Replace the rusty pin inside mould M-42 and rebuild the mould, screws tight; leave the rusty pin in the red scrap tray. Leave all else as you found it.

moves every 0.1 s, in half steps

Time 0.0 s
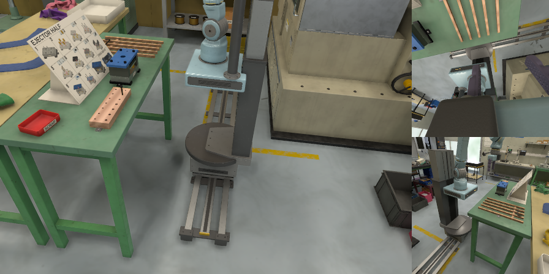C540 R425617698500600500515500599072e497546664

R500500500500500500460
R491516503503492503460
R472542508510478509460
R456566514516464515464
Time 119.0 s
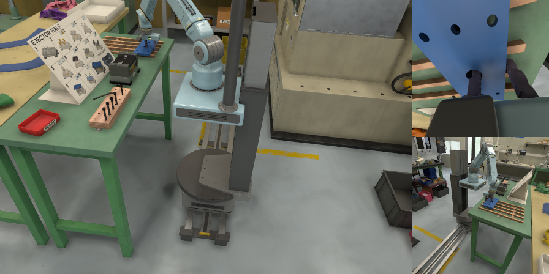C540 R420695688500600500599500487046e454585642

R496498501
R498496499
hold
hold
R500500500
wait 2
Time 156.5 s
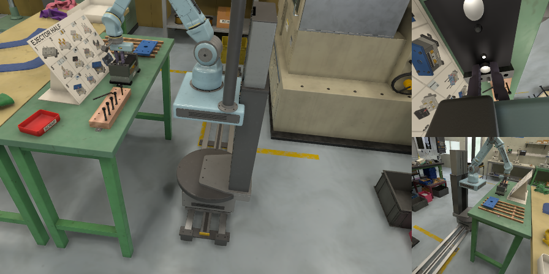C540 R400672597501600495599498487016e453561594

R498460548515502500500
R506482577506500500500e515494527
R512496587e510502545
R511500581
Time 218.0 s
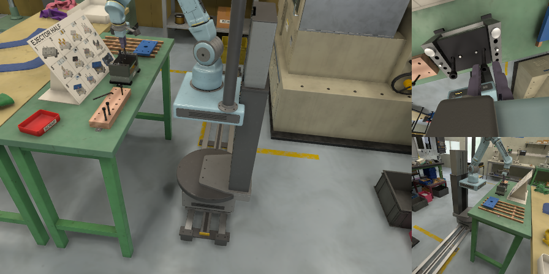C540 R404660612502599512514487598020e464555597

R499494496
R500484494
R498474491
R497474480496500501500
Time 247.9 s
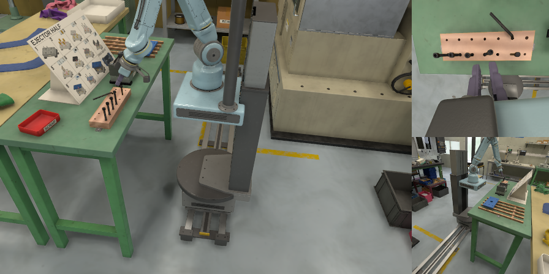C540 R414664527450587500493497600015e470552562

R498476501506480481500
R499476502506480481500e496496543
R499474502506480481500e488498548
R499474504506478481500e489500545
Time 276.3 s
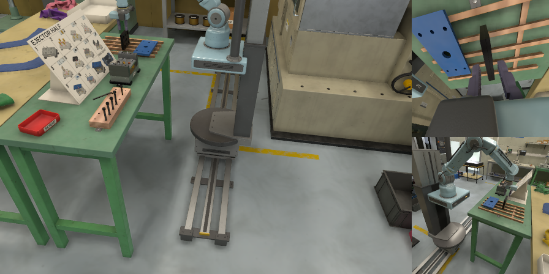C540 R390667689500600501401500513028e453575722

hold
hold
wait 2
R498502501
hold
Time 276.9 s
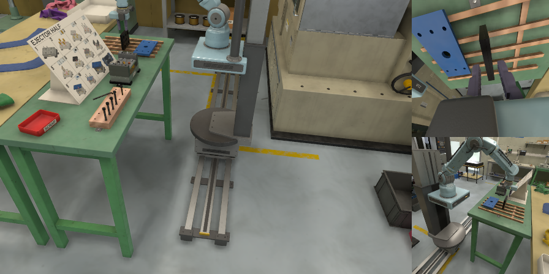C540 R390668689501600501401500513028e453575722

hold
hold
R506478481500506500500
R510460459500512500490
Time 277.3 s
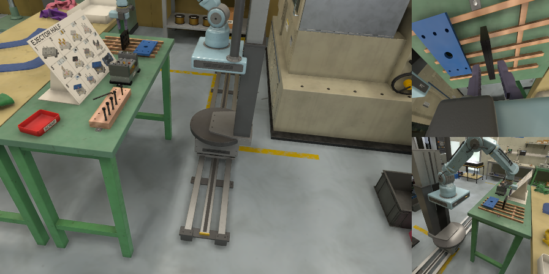C540 R391665686501600501401501516028e453575721

R512466445500524500500
R513486441500538500500
R517494424500548500500
R522496404499552502500
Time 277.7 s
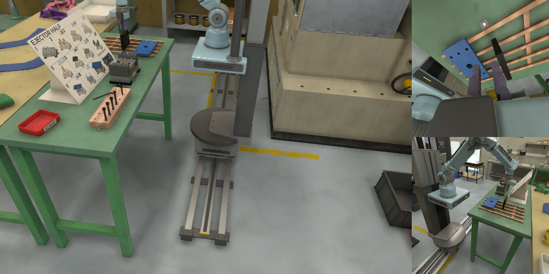C540 R394661671501600501410500544018e455572712

R523498401499552502500
R523500401498554499500
R524498399498554499500
R522498398500554500500e499508435
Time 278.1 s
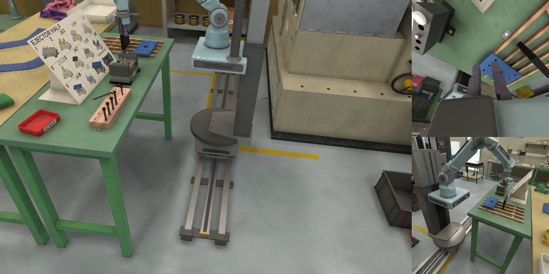C540 R399661649500600500435500576018e455571697

R523498401500554500500
R522500398500554500500
R524498399500552500500
R523498402500552500500
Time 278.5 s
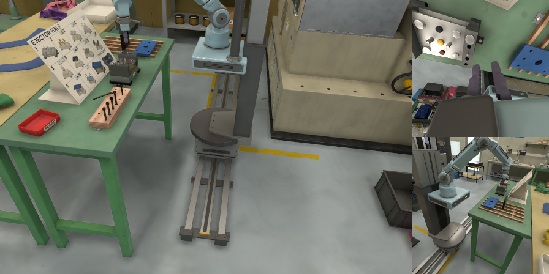C540 R405660627501600500470500596018e456574682

R519500414499554502500
R517506422499552502500
R517518424498542499500
R517532424498532499500
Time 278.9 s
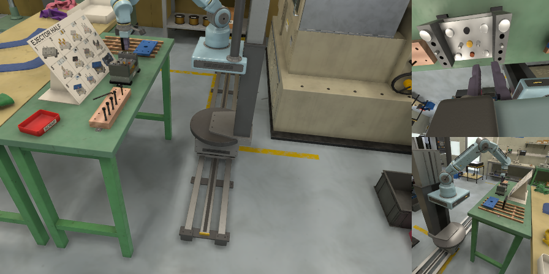C540 R408663609500600500505500600018e457578668

R513544443500522500500
R509546471500514500500
R501530490
R501510498
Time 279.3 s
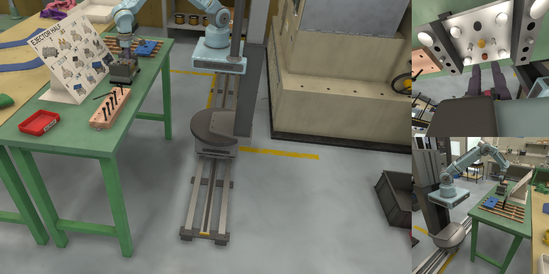C540 R410671603500600500514500599018e456584660

hold
hold
R499518502
R499536502
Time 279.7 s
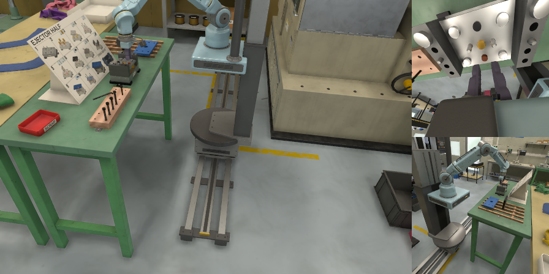C540 R410674603500600500514500599018e456585660

R499538502500498500500
R502528501
R501518502
R499510504
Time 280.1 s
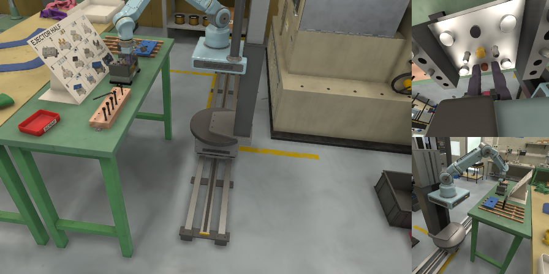C540 R410679603500600500513500599018e454587659

R499504502
hold
R500502500500500500482
R499502502
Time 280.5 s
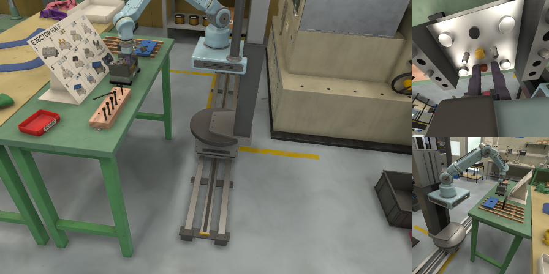C540 R410679604500600500513500599015e454587659

hold
hold
hold
hold
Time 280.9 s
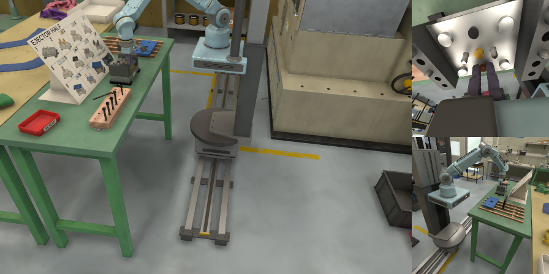C540 R410679604500600500513500599010e454587660

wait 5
R500498500e496500505
R500492500e498498506
R500488500e501496504
R500482500
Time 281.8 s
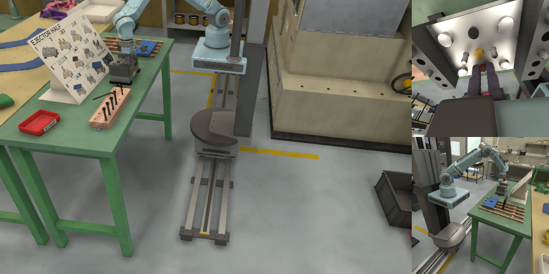C540 R410679604500600500513500599010e454587660

R500480500
R500480500
R500470500
R500466500
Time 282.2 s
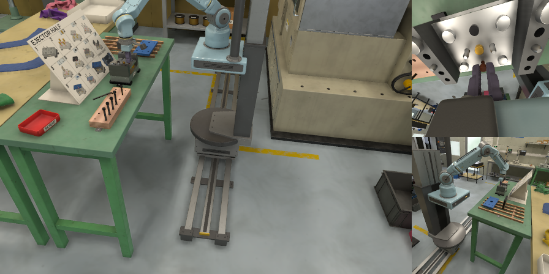C540 R410675604500600500513500599010e455586661

R500466500
R500466500
R502456501
R502450501
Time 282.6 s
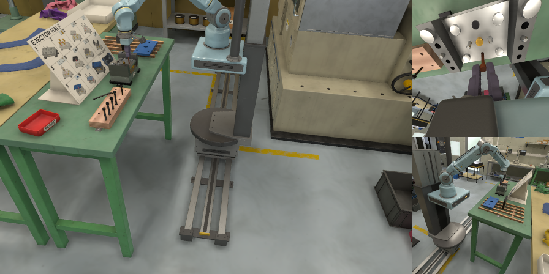C540 R410667604500600500513501599010e457582662

R500436500
R500418500
R499420502
R499438502
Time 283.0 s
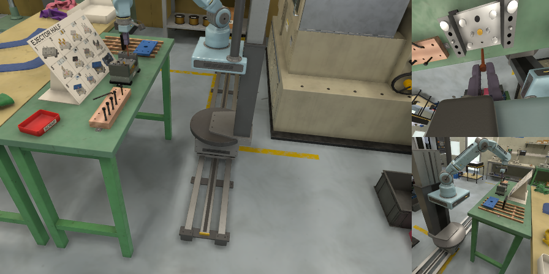C540 R410651604500600500513500599010e461577664

R500466500
hold
hold
hold
hold
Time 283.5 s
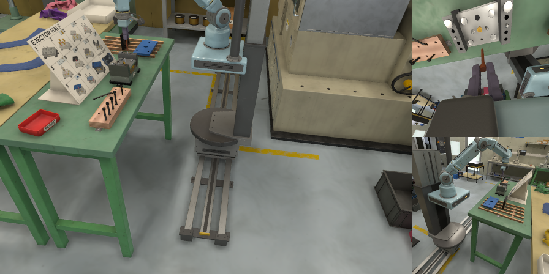C540 R410647604500600500513500599010e462576664

B500504500
B500511500
B500520500
B499528500
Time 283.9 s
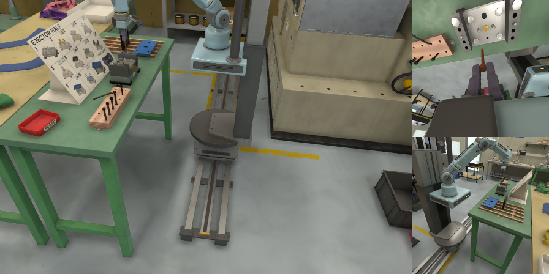C540 R409647598500600500513500599010e461576660

B499535500
B500541500
B499547499
B499553499
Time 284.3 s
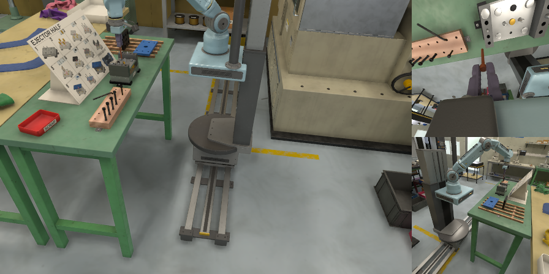C540 R407647580500600500514500599010e459576643

B499558500
B499562500
B499564499
B499567499
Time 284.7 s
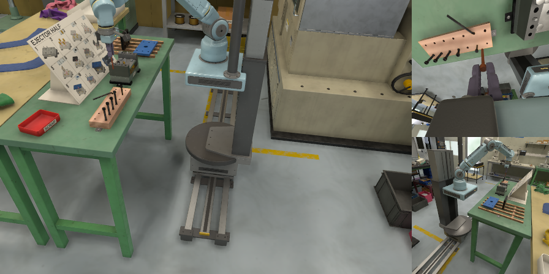C540 R403647552500600500514500599010e456576616

B499568500
B498568500
B499567500
B499565499
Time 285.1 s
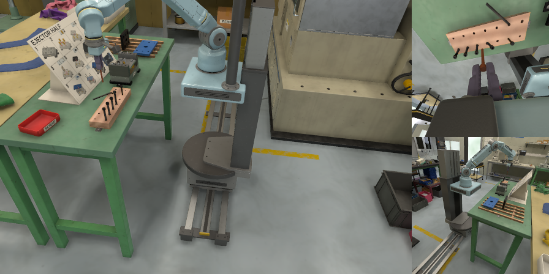C540 R399647523500600500514500599010e452576586

B498562499
B499558500
B499554500
B499549499
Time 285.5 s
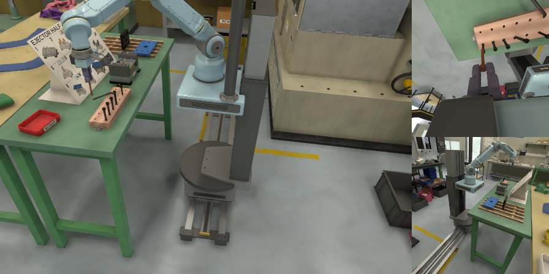C540 R396647498500600500514500599010e448576561

B499544499
B499537500
B500529500
B500522500
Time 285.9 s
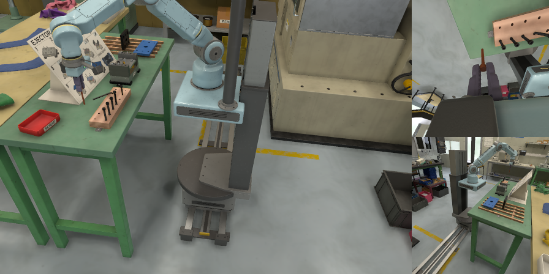C540 R393647483500600500514500599010e446576544

B499515500
hold
hold
hold
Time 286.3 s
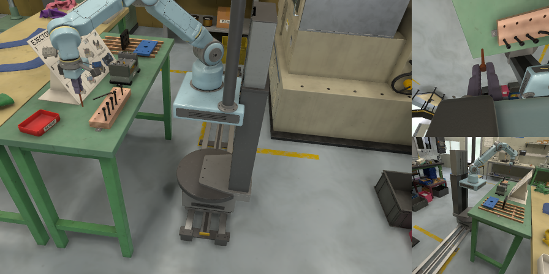C540 R393647481500600500514500599010e446576540

hold
hold
hold
R469508508498488506500
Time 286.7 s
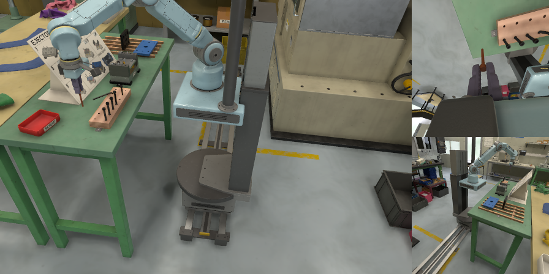C540 R393647480499600499513501599010e446576540

R437518515496474513500
R411526520494464519500
R402526521493460523500
R398528522493458523500
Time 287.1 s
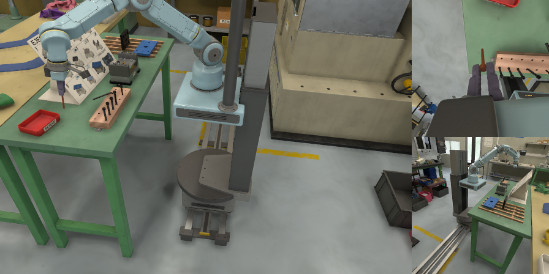C540 R373652485486599493485504599010e439581543

R393528523493456523500
R394528521493458523500
R396528522493458525500
R405528520493456525500
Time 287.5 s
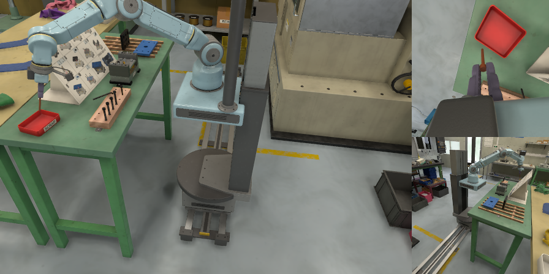C540 R351659490474595482453504588010e428592548

R415528519493458525500
R431536515494468519500
R447546512497480512500
R465556506
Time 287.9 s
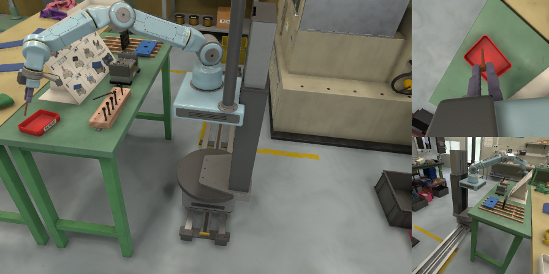C540 R337668493468591473435500576010e420604553

R482556503
R496534501
R500510500
hold
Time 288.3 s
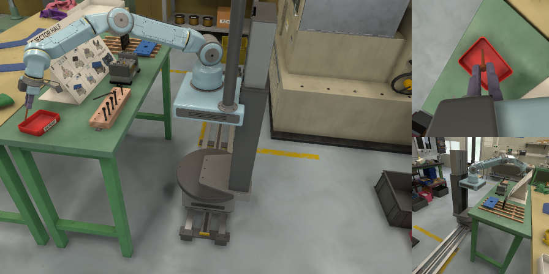C540 R336674493467591473436500577010e418609552

hold
R497518495500498500500
R496536493
R495540494
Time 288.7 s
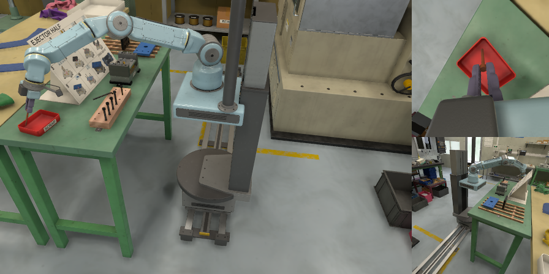C540 R335679492468591473435500576010e417611552

R500528500
R507518506
R512514510
R515512513e498488522
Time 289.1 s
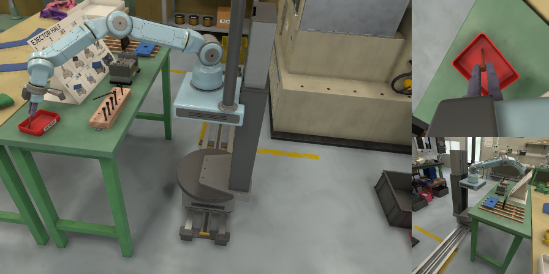C540 R337683493467590472435500576010e416612553

R516516515e497488524
R518526518e499490518
R516532515e499496512
R513536512e498502508
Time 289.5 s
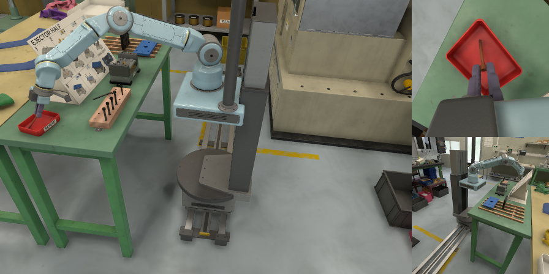C540 R340687497467590472435500576011e416609557

R511534512e496504505
R510532509
R507530506
R503524503
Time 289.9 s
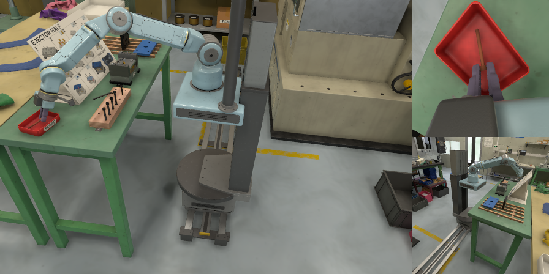C540 R342693498467590472435500576011e416609558

R501516502
hold
R500504500501500498510
R500502500501500498508
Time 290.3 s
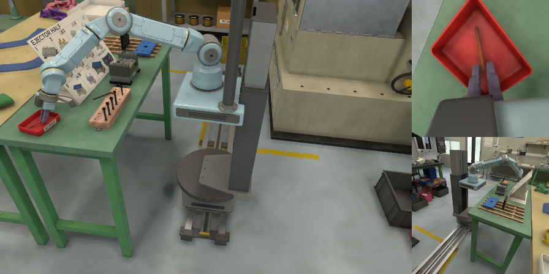C540 R342694498468590472435500576013e415610558

R501502498
hold
hold
R502498501
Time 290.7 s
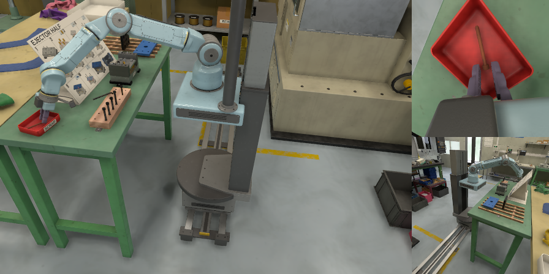C540 R342694498468591472435500576019e415611558

R504494499
R504494499
hold
hold
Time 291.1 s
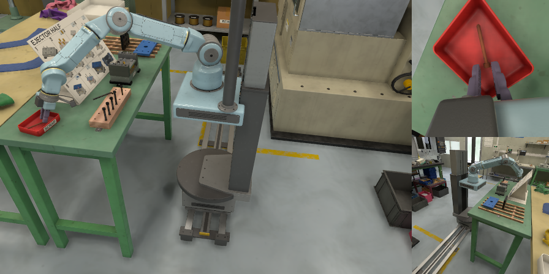C540 R343694498468591472435500576019e416610558

R500466500
R502430501
R510406507
R524410517501502498500
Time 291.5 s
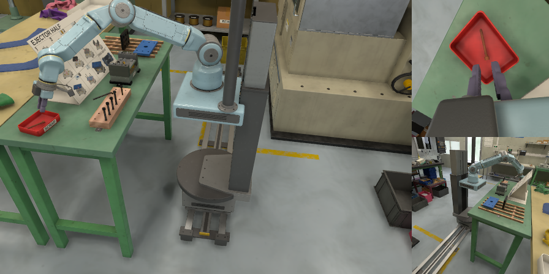C540 R345679499468591473435500576019e419602560

R544428534502514492500
R562458545504526487500
R577480556505532483500
R587490565505532483500
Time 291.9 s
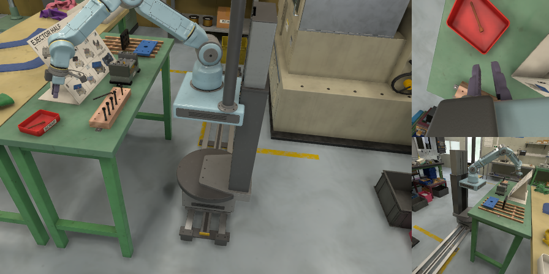C540 R359670510472594481451504587019e428585564

R592494569505532483500
R591496566505532483500
R591496566506532481500
R593494567506532481500
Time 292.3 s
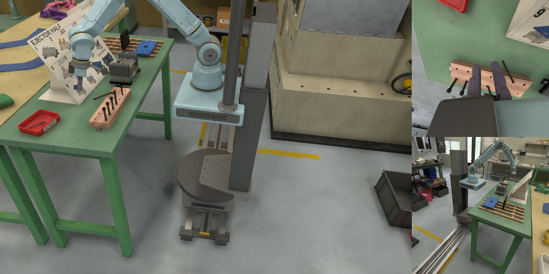C540 R379668524481598490474505596019e440571568

R591494566505532483500
R594496565505532483500
R592496564506532481500
R592496564506532481500
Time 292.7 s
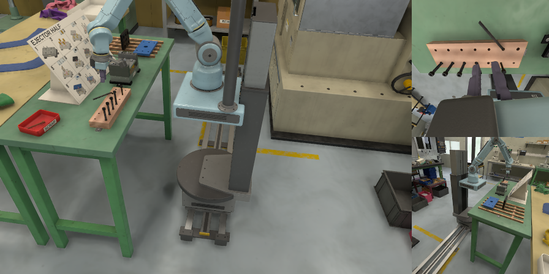C540 R399667538492600496499503600019e452561573

R579500556507530483500
R564508546506526485500e525484516
R542528529503516490500
R522544517
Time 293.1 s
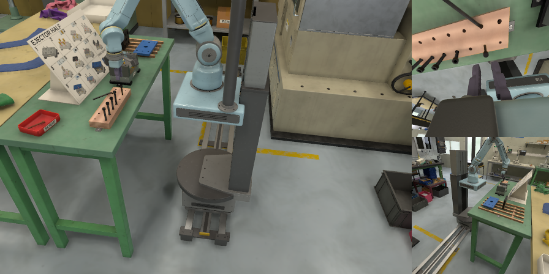C540 R411670547500600500514500599019e458557575

R511534505
hold
hold
hold
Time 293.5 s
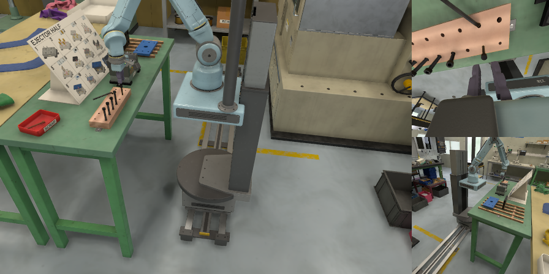C540 R412673547500600500514500599019e456558575

R496512501
R496524501
R496526501
R498522499
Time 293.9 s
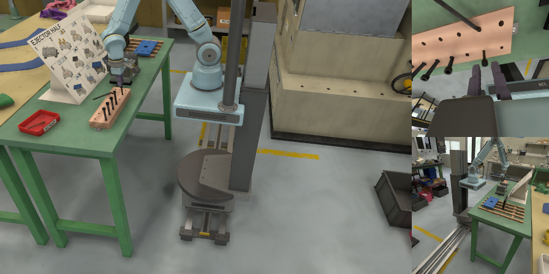C540 R411677547500600500514500599019e453560574

R500518500
R499516502
R501508504
R501504504
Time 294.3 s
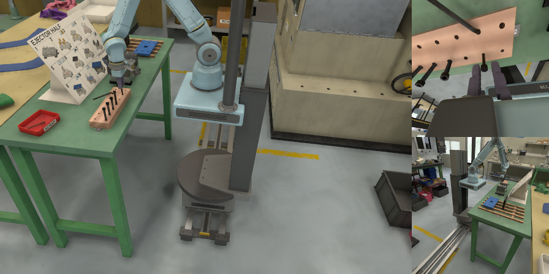C540 R411680548500600500514500599019e451562574

R501500504
hold
hold
R501500498500498500481
